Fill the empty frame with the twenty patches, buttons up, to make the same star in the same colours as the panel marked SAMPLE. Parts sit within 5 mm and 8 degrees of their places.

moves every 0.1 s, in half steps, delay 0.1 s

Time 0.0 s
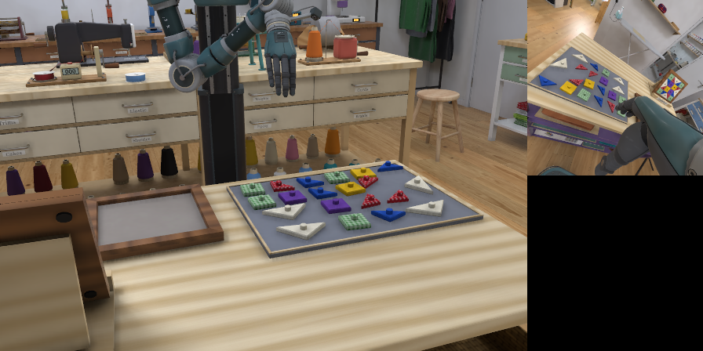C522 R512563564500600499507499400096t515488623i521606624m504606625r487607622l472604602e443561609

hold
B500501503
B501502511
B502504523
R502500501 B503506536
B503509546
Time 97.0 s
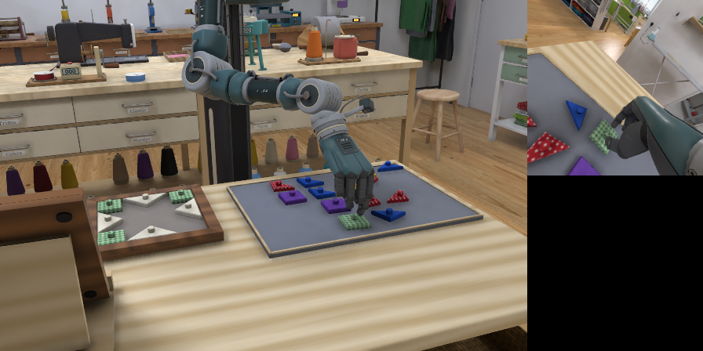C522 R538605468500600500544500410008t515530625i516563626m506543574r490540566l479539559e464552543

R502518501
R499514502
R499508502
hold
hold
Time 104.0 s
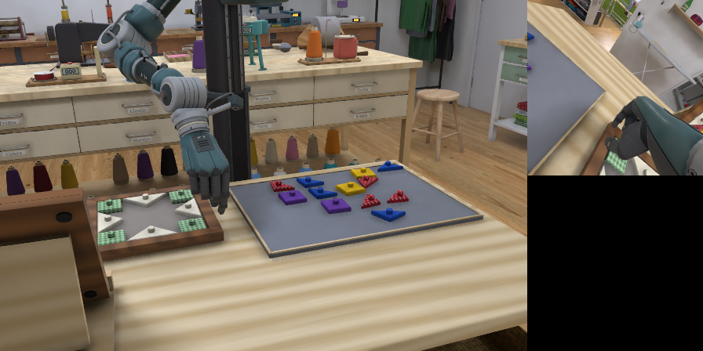C522 R474601466500600500540500408010t515529624i515564625m507543573r490540565l478539558e416537553

R619498513500532500500
R619500513500532500500
R619500513500532500500
R619502513500532500500
R619500513500532500500
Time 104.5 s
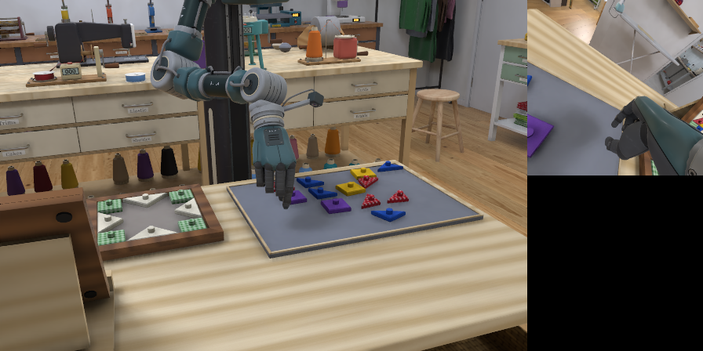C522 R507601469500600500512500401010t515529624i515564625m507543574r490541566l478539559e446554554

R619500513502532501500
R619502513502532501500
R618506515500530500500e615484481
R607508514500526500500e589470462
R591508511500524500500e571462452
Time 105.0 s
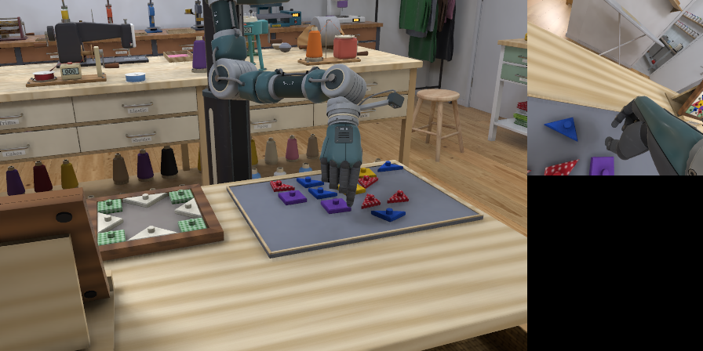C522 R540601472500600500483500401010t515529624i515564625m507543574r490541566l478539559e480555552

R567508507500518500500e557464459
R546508505501512498500e545474478
R526506505501508498500
R511504505
R503504503
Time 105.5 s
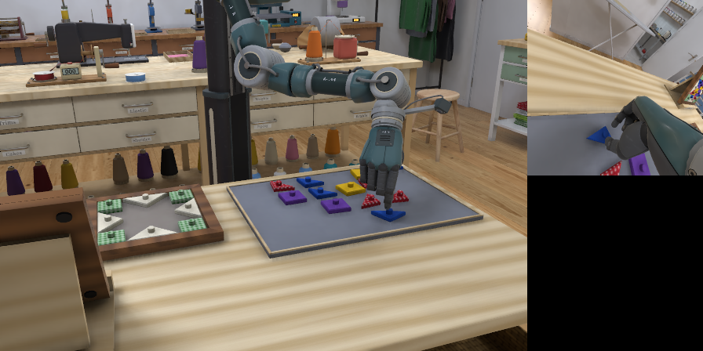C522 R556604474500600500468500405010t515529624i515564625m507543574r490541566l478539559e494548544

hold
hold
R501500503
hold
hold
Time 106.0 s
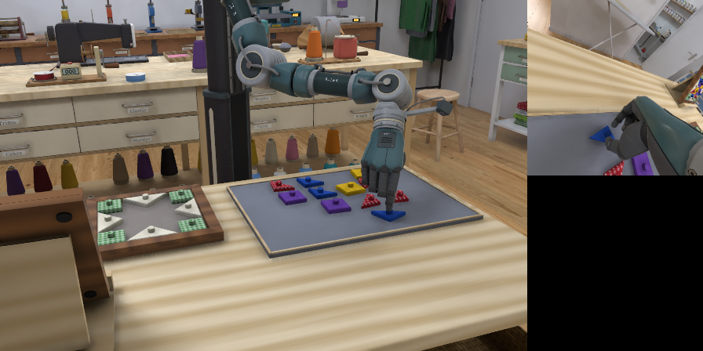C522 R557605474500600500468500405010t515529624i515564625m507543574r490541566l478539559e495548544

R498498504
hold
hold
R498502499
R498506499
R498510499
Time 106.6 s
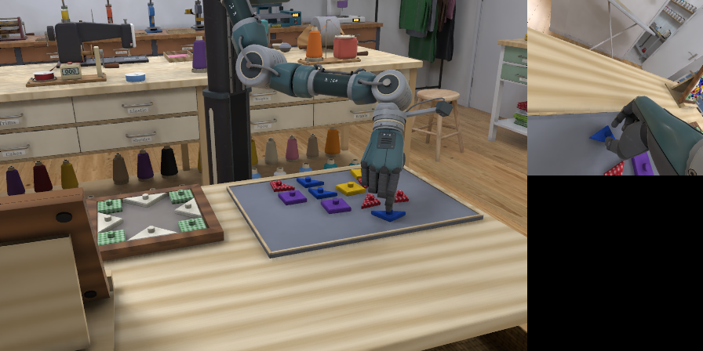C522 R557605474500600500468500405010t515529624i515564625m507543574r490541566l478539559e495548544

R499510502
R498508504
R500504504
R499502502
hold
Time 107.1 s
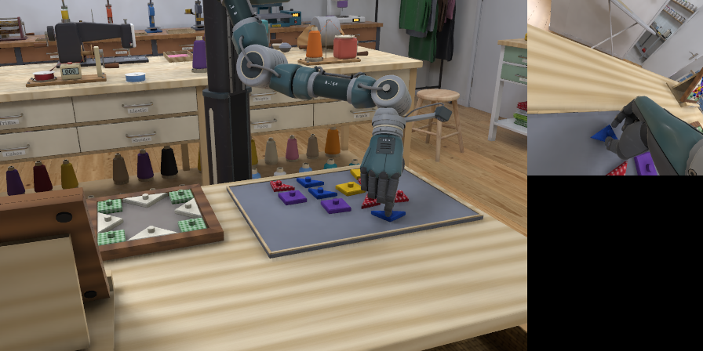C522 R557608474500600500468500405010t515529624i515564625m507543574r490541566l478539559e495548545

R499498502
hold
Rt500503500i500498500
R498500504t500505500i500495500
R499502502t500505500
R501504503t500505500i501495500
R501504503t500505500i501495500
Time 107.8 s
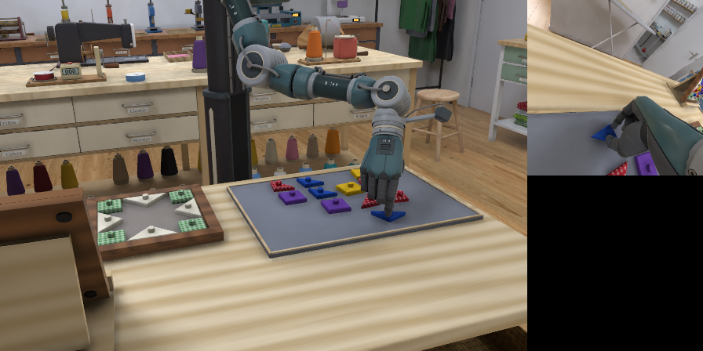C522 R556608473500600500468500405004t515533624i515560625m507543574r490541566l478539559e495548544

Rt500499500i500497500
Rt501505498i501495498r500500499
R500506504t501511496i501490496m500500497r500500497l501500498
R500504504t502516495i503487495
R500498504i502487495m500500497r500500497l501501497
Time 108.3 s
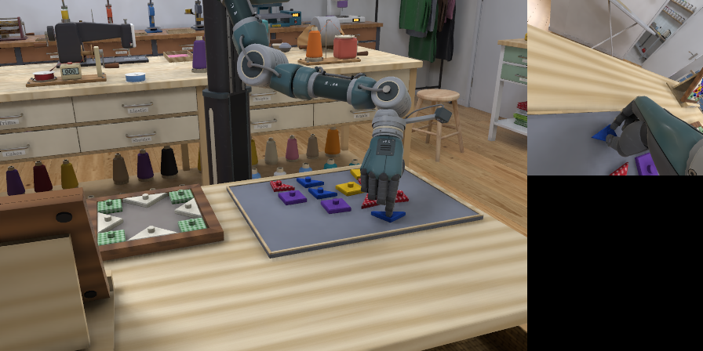C522 R557608473500600500468500405001t515534624i516558625m507543573r490541565l478539559e496547544

R498492504m500500497r500500497
R498482504m500500497l500500498
R495472502m500500497r500500497l500500498
R476470496500494500500
R451472487500486500500m500500497r499500497l500501498
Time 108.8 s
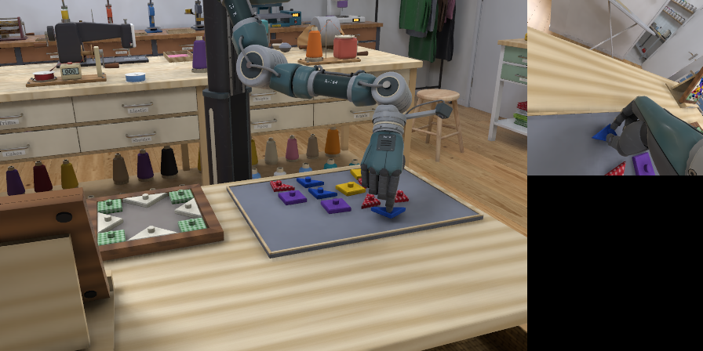C522 R556605473500600500468500405000t515535624i516558625m507544568r491541561l479540555e495548544

R418476477500478500500
R392478472498472499500m500500497r500501498l500501498
R379484473498468499500e364504486
R378490479499466502500m500501498r500501498l500501498
R381494487499466502500
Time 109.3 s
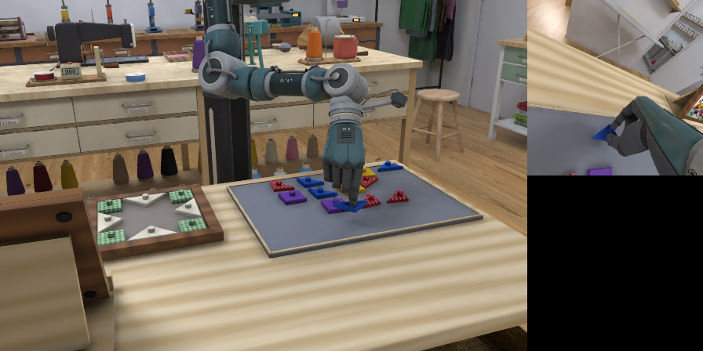C522 R534600467500600500488500401000t515535624i516558625m507544565r490541557l478541552e469551542

R382496496498466499500
R383498503498466499500m500501499r500502499
R385498509500466500500
R388498517500466500500e374432508
R387498523500466500500
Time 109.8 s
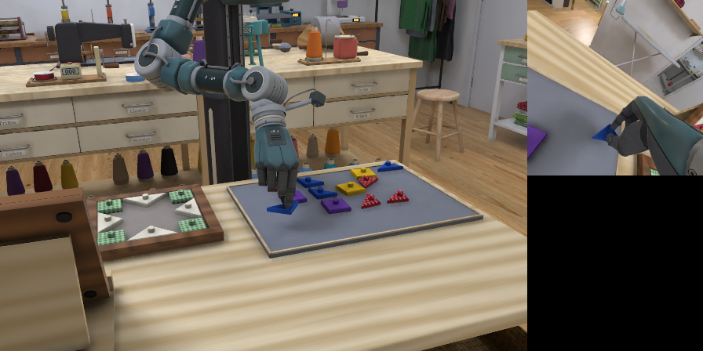C522 R501600465500600500519500402001t515535624i516558625m507545563r490543555l478542551e434543544

R390498533500466500500
R391500540500466500500
R392502547500466500500
R396502553500468500500
R406504555500470500500e442414523
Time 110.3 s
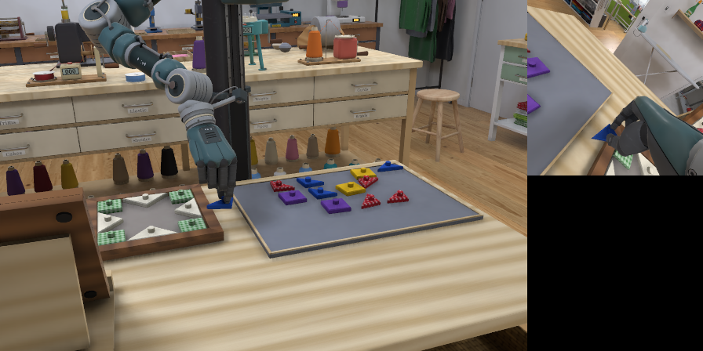C522 R470600473500600500549500413001t515535624i516558625m507546563r490543555l478542551e404519548

R412506557500472500500e456430526
R419508556500474500500e467438521
R427508551500478500500e475458528
R439508545500480500500e482504556
R453506538500484500500e490538572
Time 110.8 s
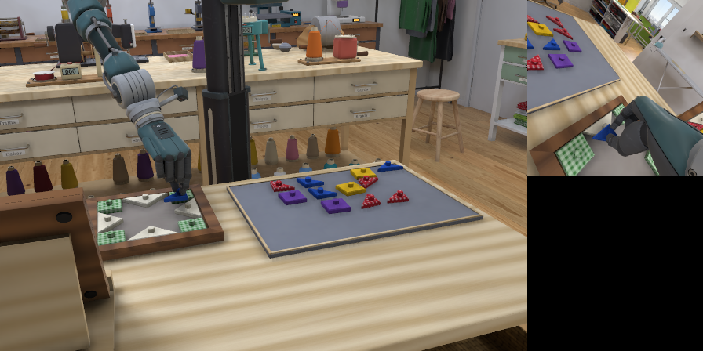C522 R446600487500600500569499427001t515535624i516558625m507546563r490543555l478542551e392501556

R469506532500486500500e499550567
R483506519e505540544
R494506508e507530523
R500504500e506520511
R502504501e507520510
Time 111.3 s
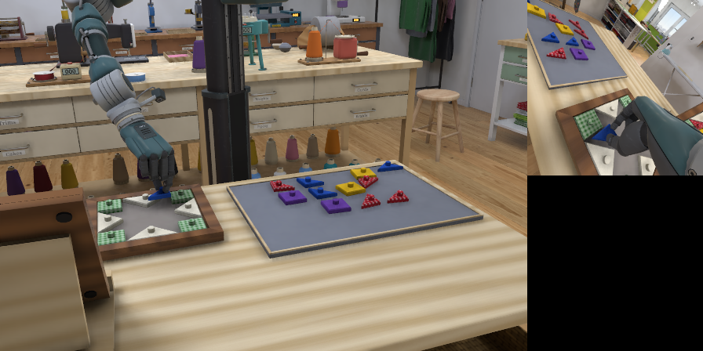C522 R438602494500600500575500434001t515535624i516558625m507546563r490543555l478542551e391510570

Re507520510
hold
R502498501
hold
hold
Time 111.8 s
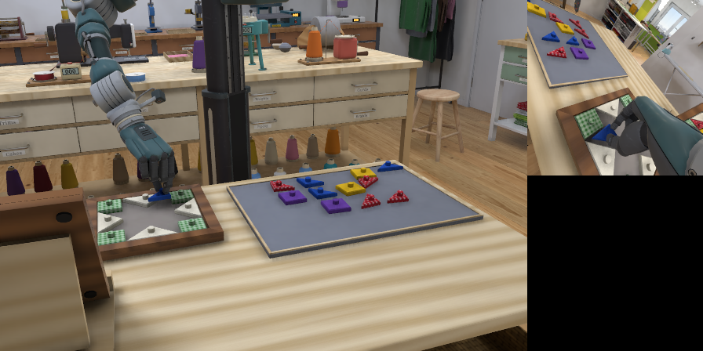C522 R438603494500600500575500434001t515535624i516558625m507546563r490543555l478542551e392513572

hold
hold
hold
R504500500
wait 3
R502500501500508500500e508520517
R499502502500516500500e512532527
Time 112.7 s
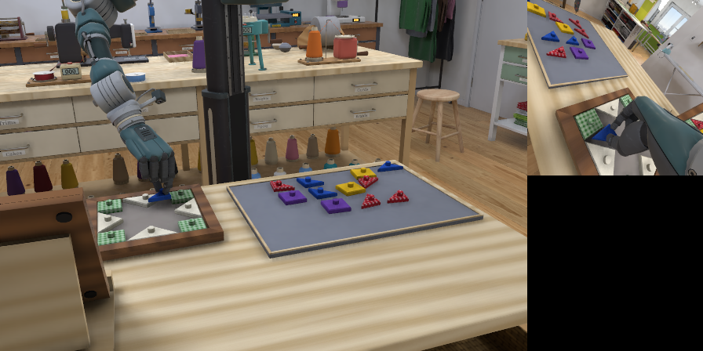C522 R438603494500600500575500434001t515535624i516558625m507546563r490543555l478542551e392513572

R499508502500514500500e512532523
R500512500e512528512
R500512504499500502500e512526512
R503510508e511520514
R503506512e508512512
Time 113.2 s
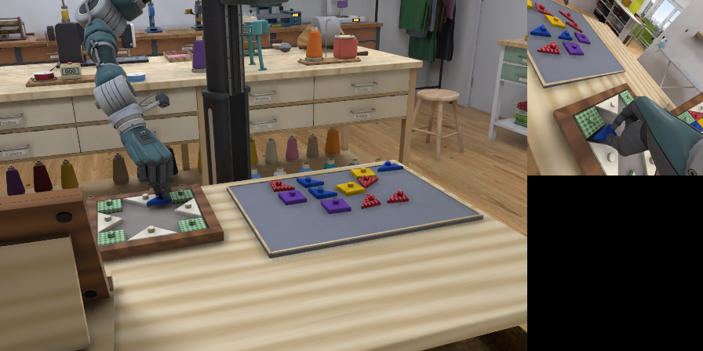C522 R438606494500600500570500428001t515535624i516558625m507546563r490543555l478542551e395520578

R501504512
R501504507
R503508503
hold
hold
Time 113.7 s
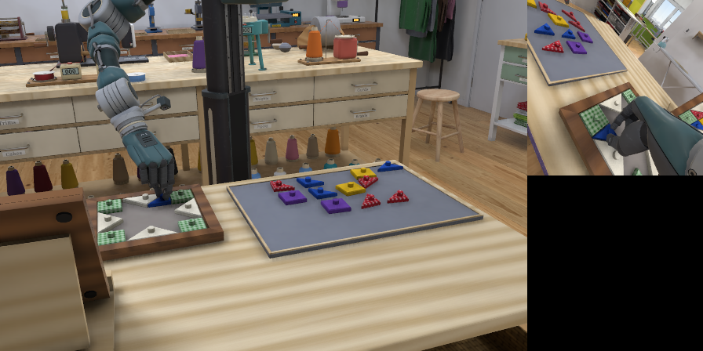C522 R438608496500600500570500428001t515535624i516558625m507546563r490543555l478542551e396522580

hold
R502500501t502511496i502491497
R502498501t501504499i501497499
Rt500499500i500501500
Rt500498500
R504498502t500498500i500501500
R502496501t500498500i500502500
R502492501t500498500i499503500
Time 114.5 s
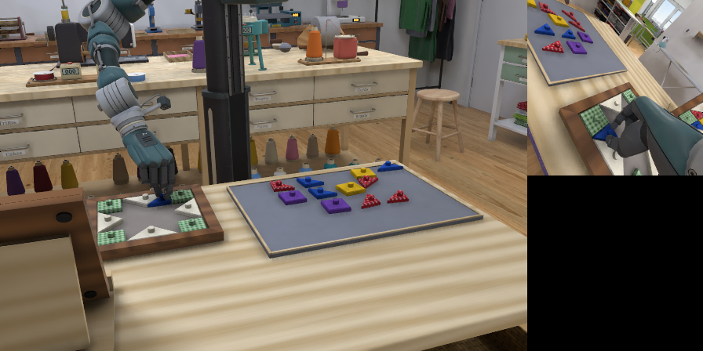C522 R438607496500600500570500428005t515533624i516560625m507546563r490543555l478542551e396522580

R504488502t500498500i499502500m500500501r500499501l500500501
R504482502m500498504r500498504l500498504
R505478502i500501500m500497506r500497505l500499503e501506507
R523480501500498500500m499499504r500499506l500499504e511520509
R549484502500496500500m499500503r500499504l500500503e514522497
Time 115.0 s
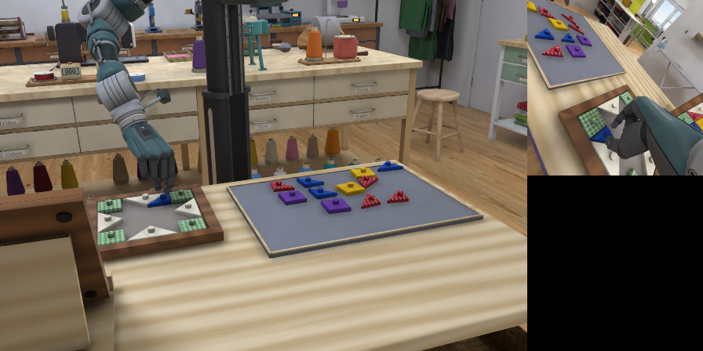C522 R438603496500600500570500428007t515531624i515563625m507543568r490541560l478541554e395521581

R583486499500492500500m500500502l500500503e514520478
R611490501500488500500m500500502r500500502e520528465
R626494501500486500500m500500502r500500503l501499503e531538459
R628496501500486500500m500500502e540544454
R628496501500486500500m500500502l501499502e547546453
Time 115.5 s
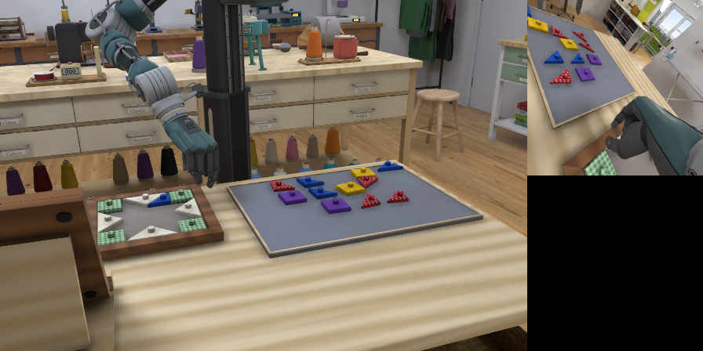C522 R464601496500600500576500435007t515531624i515563625m506543570r490540565l478540558e401528576

R626498501500488500500m500500502
R626498501500488500500m500500502
R626498501500486500500m500500502
R626498501500486500500m500501502
R626500501500488500500e585544456
